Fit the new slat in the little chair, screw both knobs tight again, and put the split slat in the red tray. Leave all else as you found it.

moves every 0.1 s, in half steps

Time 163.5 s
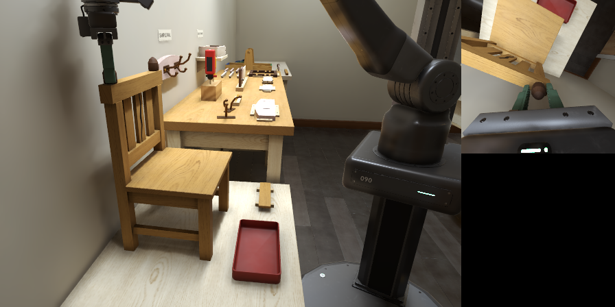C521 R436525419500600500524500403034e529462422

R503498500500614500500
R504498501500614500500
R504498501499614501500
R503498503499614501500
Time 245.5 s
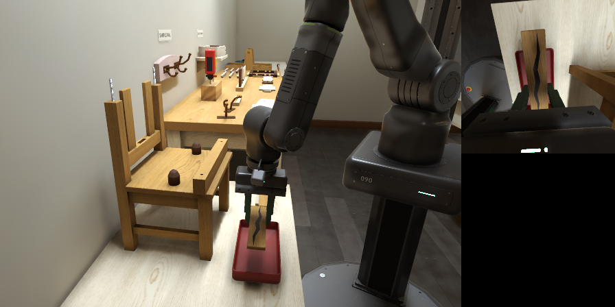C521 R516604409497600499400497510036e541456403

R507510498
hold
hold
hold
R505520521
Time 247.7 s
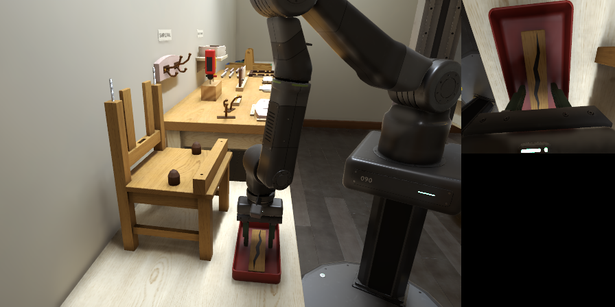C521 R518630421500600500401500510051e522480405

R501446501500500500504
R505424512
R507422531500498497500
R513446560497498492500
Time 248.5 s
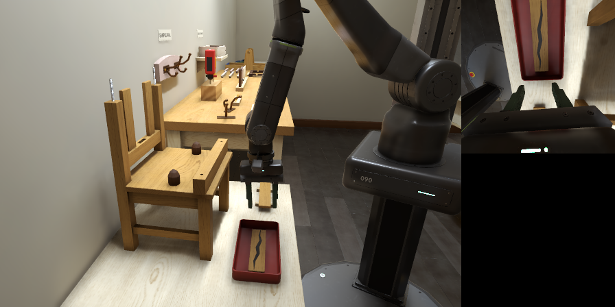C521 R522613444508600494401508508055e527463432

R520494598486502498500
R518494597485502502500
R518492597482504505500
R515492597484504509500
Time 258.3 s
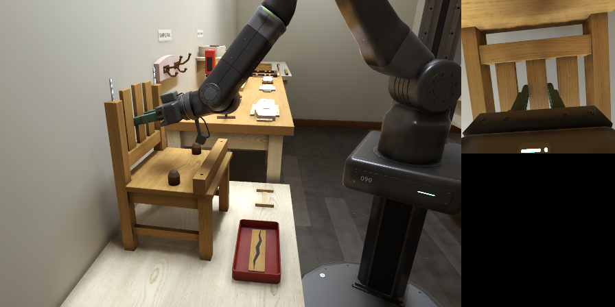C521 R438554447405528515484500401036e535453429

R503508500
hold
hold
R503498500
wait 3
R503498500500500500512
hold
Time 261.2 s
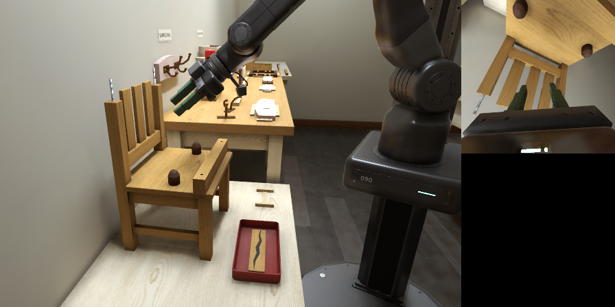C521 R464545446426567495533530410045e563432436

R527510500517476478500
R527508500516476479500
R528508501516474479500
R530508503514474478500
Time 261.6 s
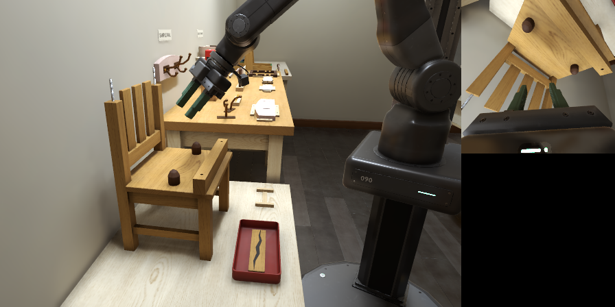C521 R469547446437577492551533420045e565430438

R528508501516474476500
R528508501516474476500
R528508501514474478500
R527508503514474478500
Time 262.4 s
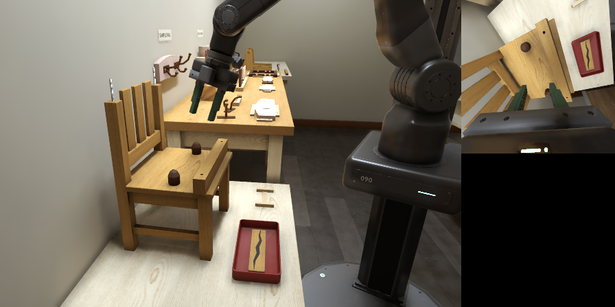C521 R481551447472596492587522456045e564431438

R529506504513476477500
R527506503511476475500
R527506503510474477500
R526504504509476478500
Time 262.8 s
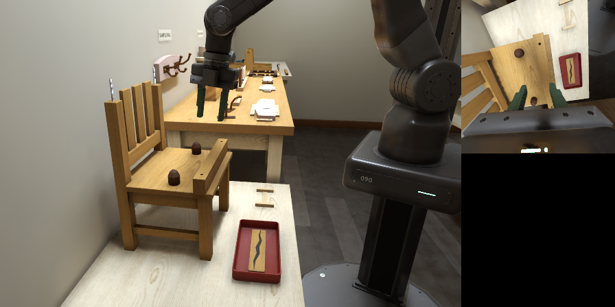C521 R486552448490599496596509474045e561432437

R524502503509480481500
R517502502506486484500
R510502501504492490500
hold
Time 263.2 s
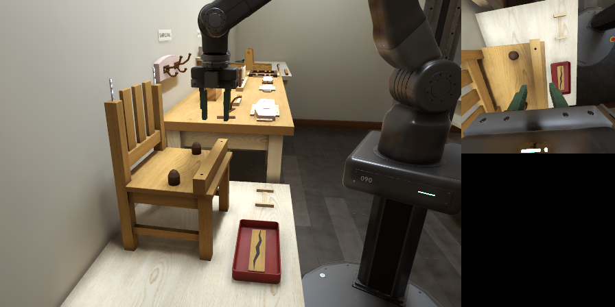C521 R489553448500600500599500483045e559434436

hold
R503528500
R503560500500498500500
R501584499500498500500
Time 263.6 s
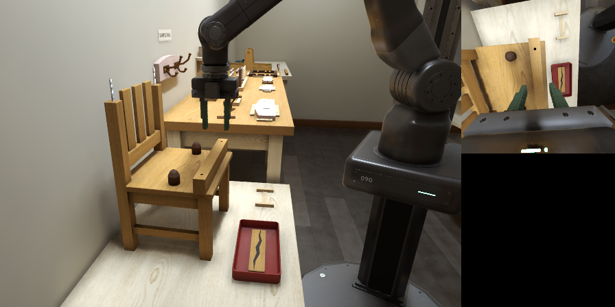C521 R489561448501600500599499484045e555436436

R503590497
R504580498
R503564500
R501552501
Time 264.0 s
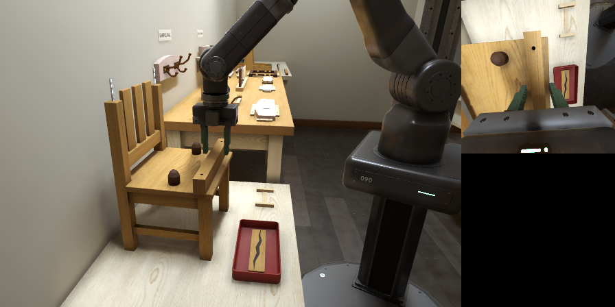C521 R489576448500600500599500484045e544444435

R503544500500500500464
R503526500
hold
hold
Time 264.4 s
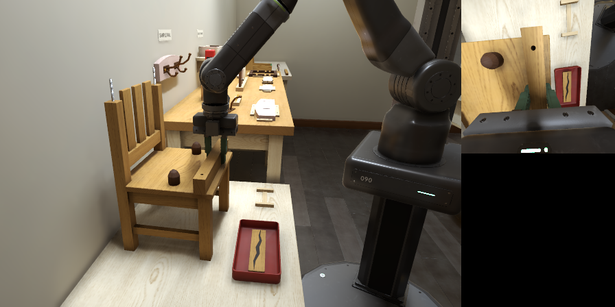C521 R489583448501600500599499484027e540448435

hold
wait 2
R501466499
R499432501
R485406502
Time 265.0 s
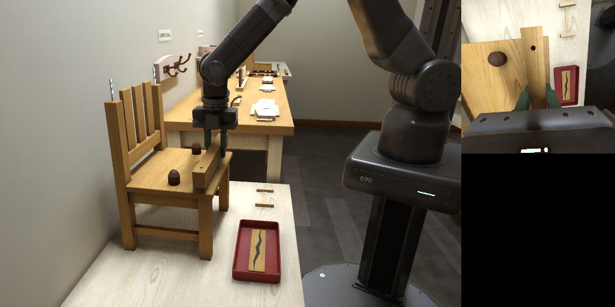C521 R489576448500600500599500484028e544444435

R468398506
R449398509
R437404511
R431408511
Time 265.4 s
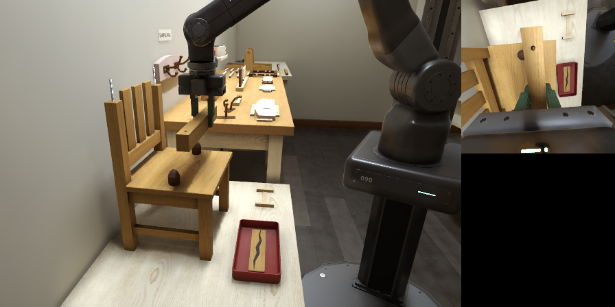C521 R481558450501600500599499484028e551439437

R433408510
R434408511
R434408511
R433408512
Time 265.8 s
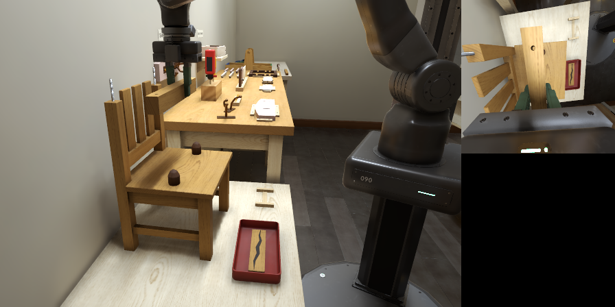C521 R466538452501600500599499484028e548441438

R434412511
R447428509
R463446505
R480468504
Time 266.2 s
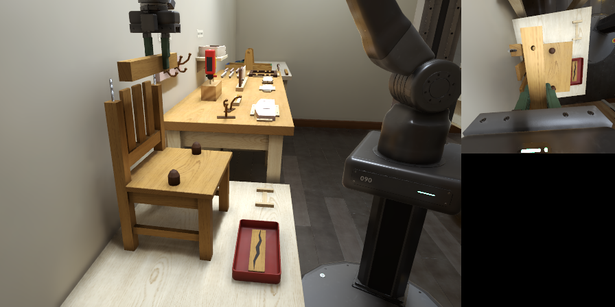C521 R453522454501600500599499484028e543445439

R493484502
hold
hold
hold
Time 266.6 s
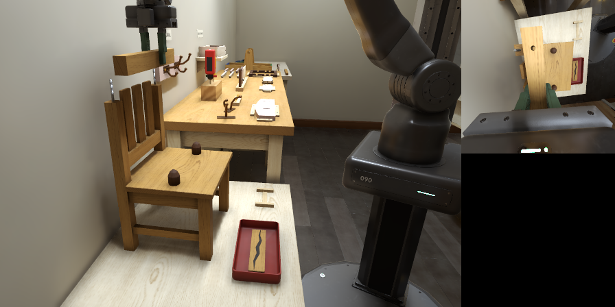C521 R451519454501600500599499484028e542446439

R479498503499500501500
R456500507
R454508510
R466512508
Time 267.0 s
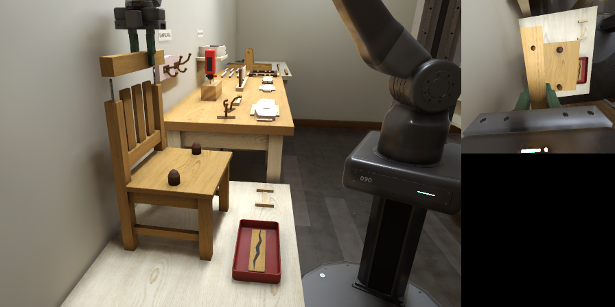C521 R444520456501600500599499484028e535452440

R485508502
R497504500
R503504500
R503506500
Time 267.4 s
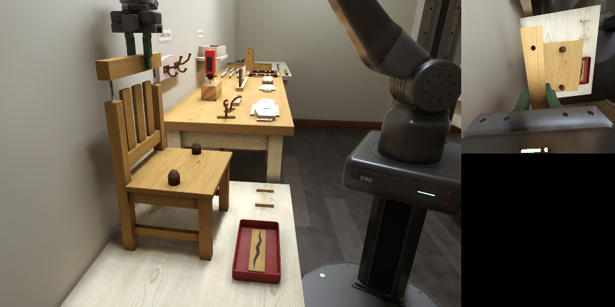C521 R442522456500600500599500484028e533455440

hold
hold
hold
R503500500
R503504500
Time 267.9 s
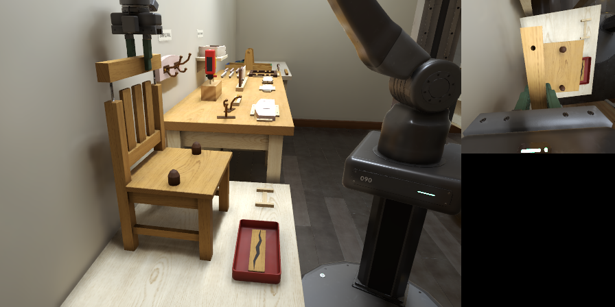C521 R442523456500600500599500484028e533455440

R503508500
R503510500
R504508501
R504508501
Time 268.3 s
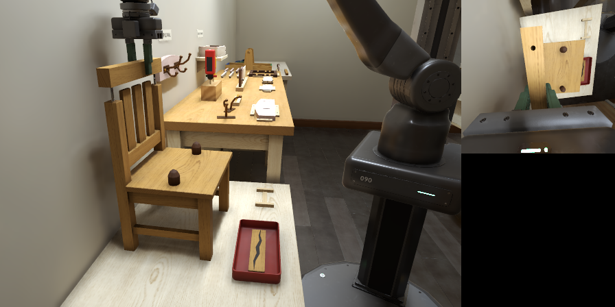C521 R442525456500600500599500484028e533455440

R503508500
R503510500
R503510500
R503508500
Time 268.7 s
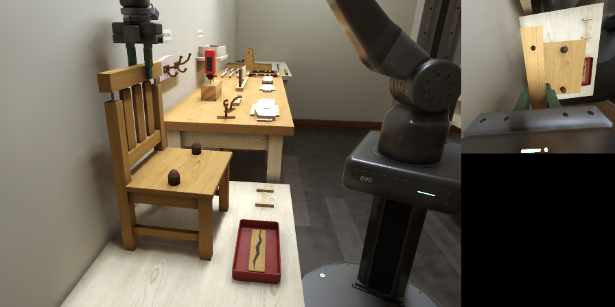C521 R442528456500600500599500484028e532455440

R503508500
R503508500
R501508501
R503508500
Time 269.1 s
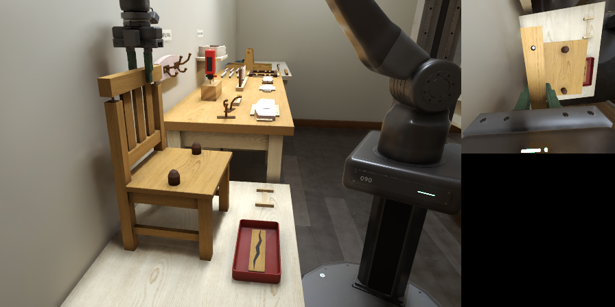C521 R442530456500600500599500484028e532456440

R503508500
R503508500
R503508500
R503510500
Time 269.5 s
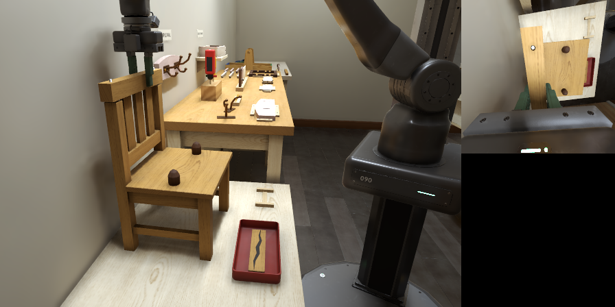C521 R442533456500600500599500484028e532456440

R503506500
hold
hold
R504502501500500500521
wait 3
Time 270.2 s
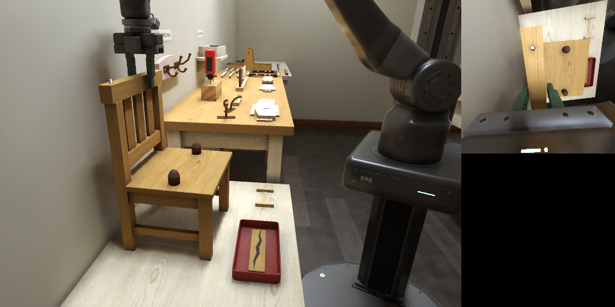C521 R442534456500600500599500484036e531457440

R503500500
hold
R503480500500500500497
R501444501
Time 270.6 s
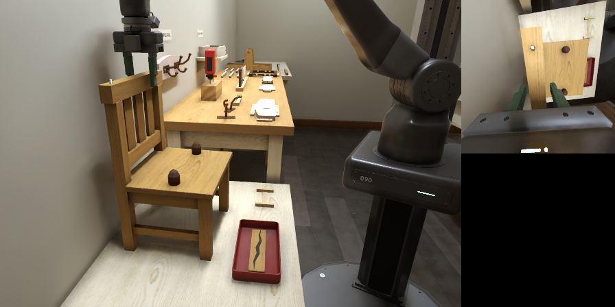C521 R442532456501600500599499484049e532456440

R514416505499500501495
R542410513
R571428523500500500500
R588456530
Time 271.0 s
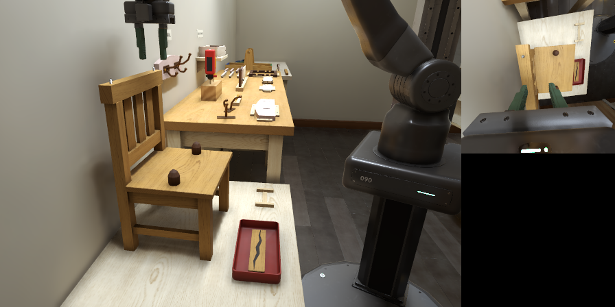C521 R452516459500600500599500484044e540447441

R588500530
R575550524
R556588518
R540604512
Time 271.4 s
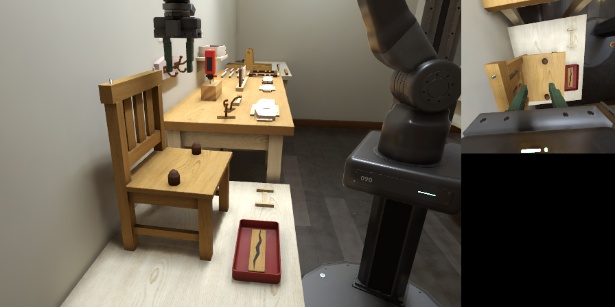C521 R465525464500600499599500484044e551439443

R530608508
R526610507
R525610509
R523608507
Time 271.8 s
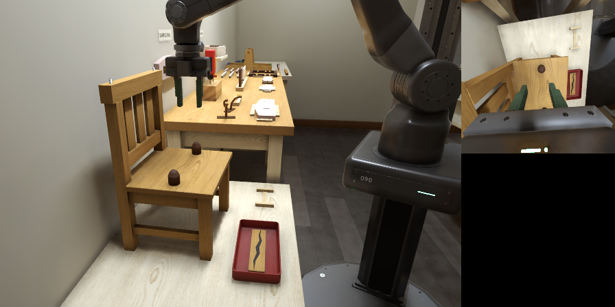C521 R471552466500600499599500484044e547442444

R522598506
R517578505
R511550502
R507522501
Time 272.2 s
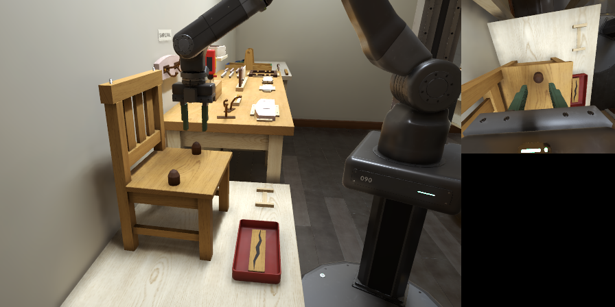C521 R474566467500600500599500484044e541447445

hold
hold
hold
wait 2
R499498499
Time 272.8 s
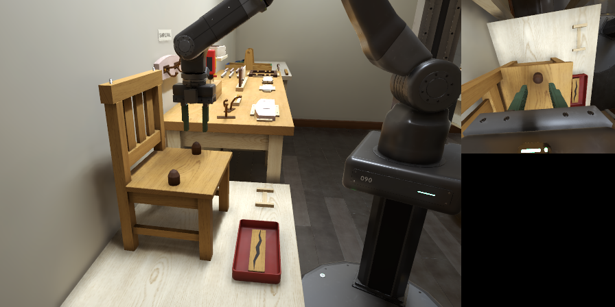C521 R474566467500600500599500484044e541447446

hold
hold
hold
R504522501
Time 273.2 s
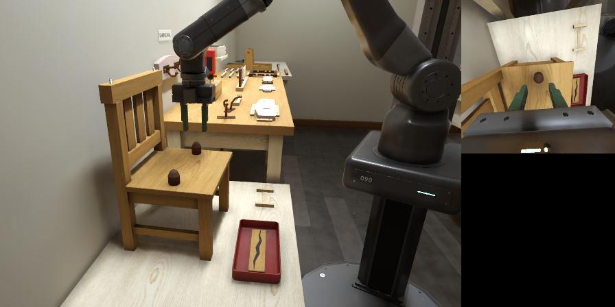C521 R473566467500600500599500484044e541447445

R504546501
R504558501
R503552500
R503548500
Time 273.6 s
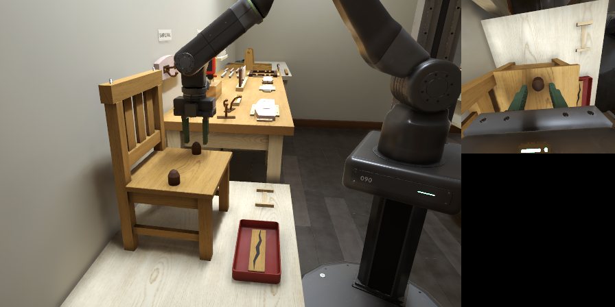C521 R474577467500600500599500484044e536452446

R501540499
R501524499
R503506500
hold
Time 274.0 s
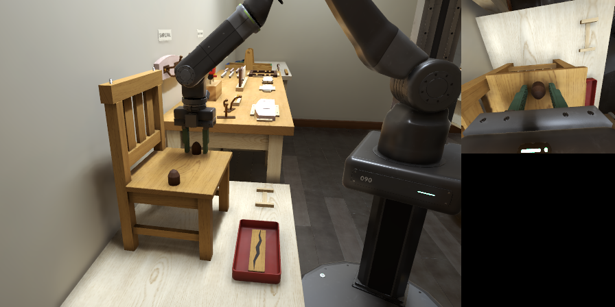C521 R474583467500600500599500484044e533455446

R501498501501502501466
hold
R501500499500500500500
hold
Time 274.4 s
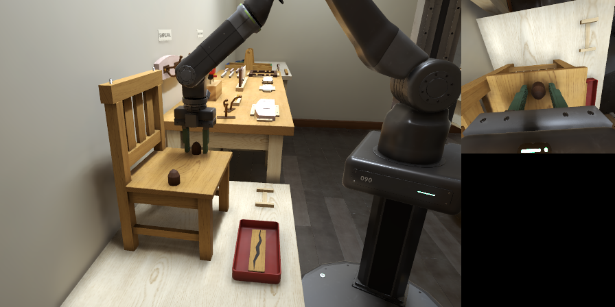C521 R474583467500600500599500484044e533455446

hold
hold
hold
hold
R503468500500508500500
